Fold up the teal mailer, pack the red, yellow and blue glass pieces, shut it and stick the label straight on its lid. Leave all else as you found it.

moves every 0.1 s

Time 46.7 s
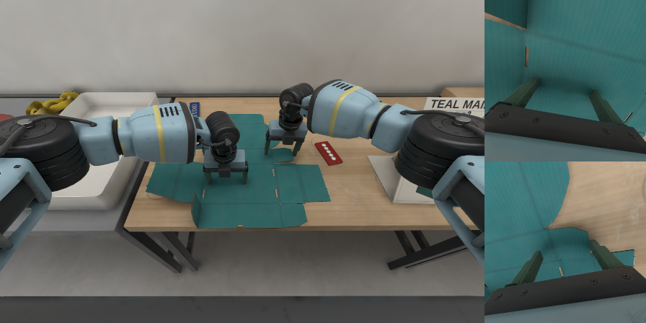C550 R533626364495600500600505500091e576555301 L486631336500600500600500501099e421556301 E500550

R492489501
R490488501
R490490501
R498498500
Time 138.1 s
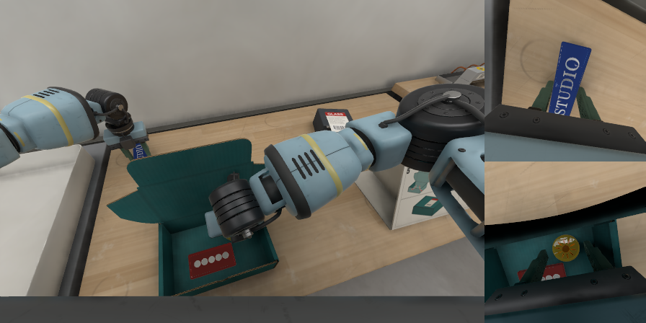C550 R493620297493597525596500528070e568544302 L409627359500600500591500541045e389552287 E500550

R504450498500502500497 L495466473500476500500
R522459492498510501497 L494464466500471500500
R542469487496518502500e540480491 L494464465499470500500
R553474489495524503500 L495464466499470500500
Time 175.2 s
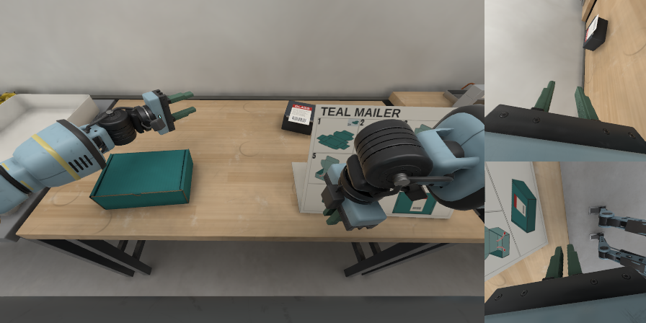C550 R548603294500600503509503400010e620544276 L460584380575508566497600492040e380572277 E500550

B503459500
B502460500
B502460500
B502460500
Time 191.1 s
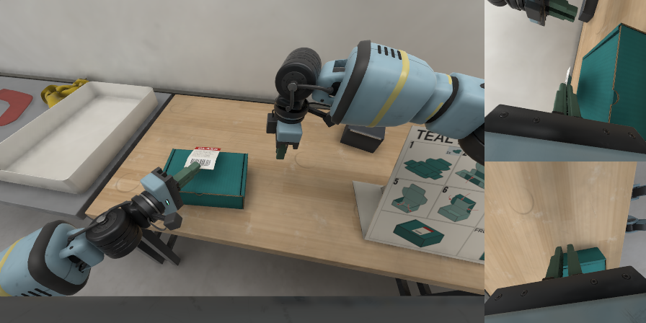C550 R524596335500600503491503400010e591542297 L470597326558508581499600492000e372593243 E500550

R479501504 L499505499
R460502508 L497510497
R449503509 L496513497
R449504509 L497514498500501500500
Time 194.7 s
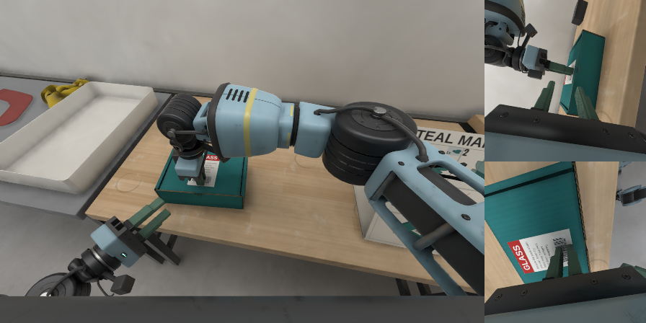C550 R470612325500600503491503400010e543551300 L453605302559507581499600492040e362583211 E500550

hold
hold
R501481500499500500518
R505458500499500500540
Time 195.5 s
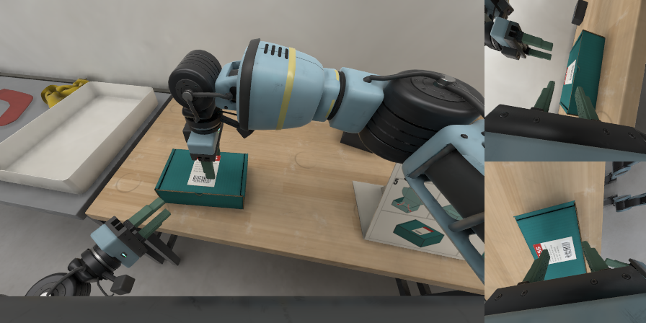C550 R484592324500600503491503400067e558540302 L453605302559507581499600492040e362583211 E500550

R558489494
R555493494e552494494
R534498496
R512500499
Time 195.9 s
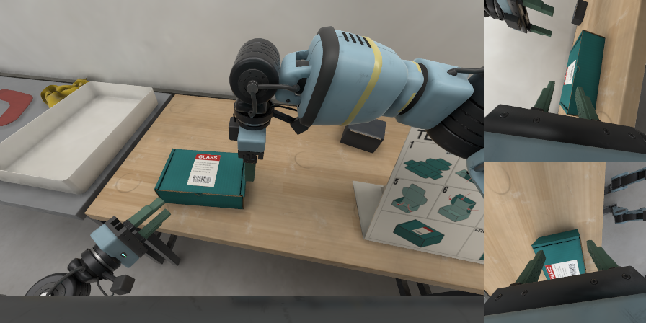C550 R505588321500600503491503400080e578538300 L452605302559507581499600492040e361583211 E500550

hold
hold
hold
hold
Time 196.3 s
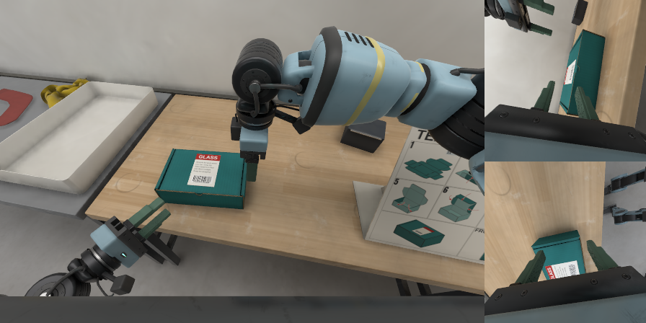C550 R505588321500600503491503400080e579538300 L453605302559507581499600492040e362583211 E500550

hold
hold
hold
hold
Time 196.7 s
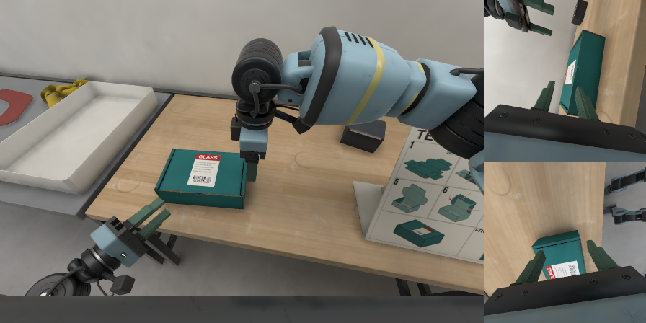C550 R505588321500600503491503400080e579538300 L453605302559507581499600492040e362583211 E500550

hold
hold
hold
hold
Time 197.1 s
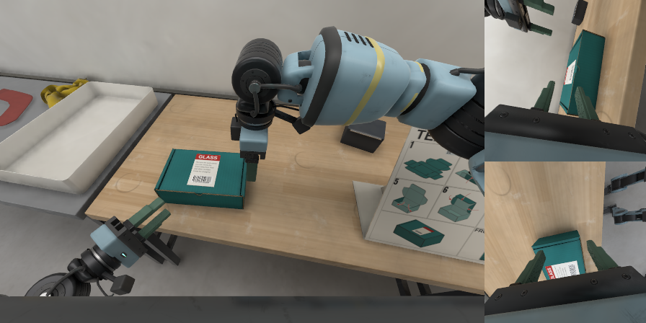C550 R505588322500600503491503400080e579538300 L453605302559507581499600492040e362583211 E500550

done
